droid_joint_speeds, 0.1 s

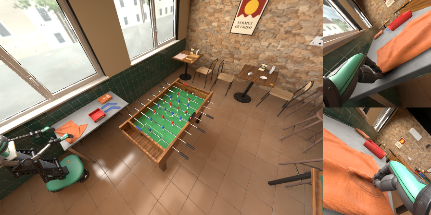R joints 11 12 -57 71 -57 -40 91, 453 -2 34, 44 4 -90, 89 10 44, 0, tips 16 41 124, 22 53 127, 3 48 126, -13 47 121, -28 49 109. L joints -37 16 7 96 16 1 4, 311 344 31, 41 4 -91, -91 -9 -41, 0, tips 15 -38 126, 22 -52 126, 9 -53 126, -13 -47 121, -28 -49 109. Torso joints 448. Base. Camera 796 -1573 1436, 48 46 -74, 64 -76 -6

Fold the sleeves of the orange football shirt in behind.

[0.03, -0.01, 0.02, 0.02, 0.17, 0.01, -0.15, 1.00, -0.021, -0.225, 0.080, 0.008, 0.166, 0.045, -0.004, 0.111, 0.025, 0.000, 0.064, -0.004, 0.004, 0.093, 0.001, 0.00, 0.00, 0.00, 0.00, 0.00, 0.00, 0.00, 1.00, -0.022, 0.234, 0.084, 0.007, -0.152, 0.040, -0.004, -0.126, 0.030, 0.000, -0.084, -0.004, -0.001, -0.074, 0.001, 0.000, 0.000, 0.000, 0.00]
